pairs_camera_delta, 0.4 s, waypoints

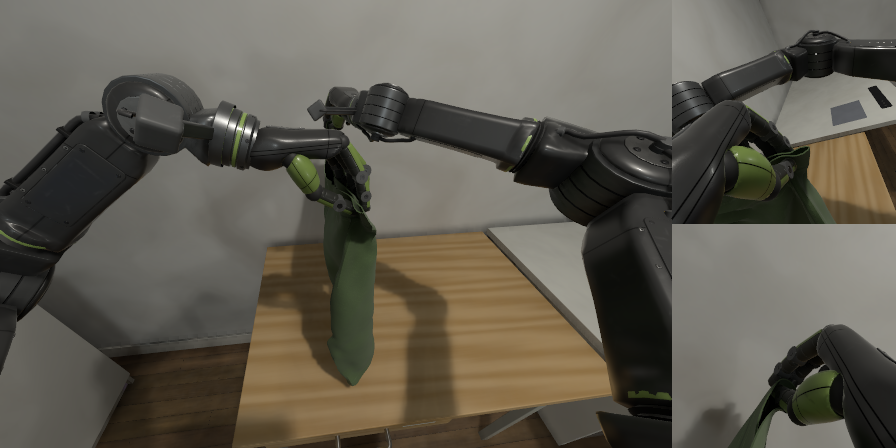R -12 -234 565, -28 22 93, -19 -97 17, 0, tips 15 45 122, 23 54 125, 4 54 124, -12 49 122, -28 51 109. L 20 -21 302, 52 73 45, -81 59 -2, 0, tips 16 -47 121, 20 -60 126, 4 -57 124, -12 -53 122, -28 -55 110. Base. Head -6 38. Camera 1451, 0 -79 -61

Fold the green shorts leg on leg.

R: position x=-62 y=-33 z=-32 rotation rx=+1.5 ry=+1.0 rz=-0.4 thumb thumb_x=+4 thumb_y=+22 thumb_z=-12 index index_x=-3 index_y=-15 index_z=-7 middle middle_x=+0 middle_y=-7 middle_z=-3 ring ring_x=+0 ring_y=+0 ring_z=+0 little little_x=+0 little_y=+0 little_z=+0 | L: position x=-62 y=-33 z=-33 rotation rx=+0.9 ry=+0.2 rz=-1.8 thumb thumb_x=+3 thumb_y=-20 thumb_z=-11 index index_x=+0 index_y=+20 index_z=-8 middle middle_x=+0 middle_y=+5 middle_z=-2 ring ring_x=+0 ring_y=+0 ring_z=+0 little little_x=+0 little_y=+0 little_z=+0 | base forward=+0 left=+0 turn_left=+0.0
